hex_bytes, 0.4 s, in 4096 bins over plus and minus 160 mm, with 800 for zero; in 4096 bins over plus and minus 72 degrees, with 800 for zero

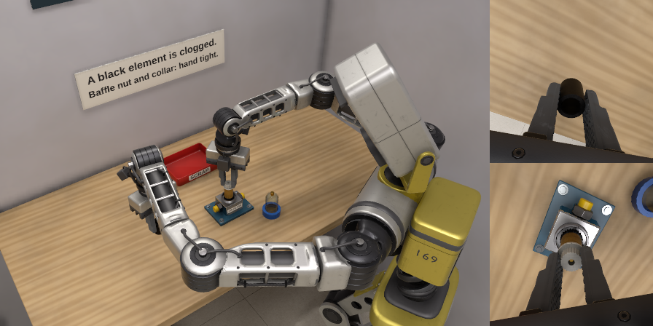R -41 936 1021, 0 100 0, 96 0 -29, 21. L -214 910 835, 0 100 0, 69 0 73, 25. Base. Camera 1047, 0 65 76, 100 -1 0

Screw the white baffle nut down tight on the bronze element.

80080080D803802D09FFF800800800800800800D3C800800800
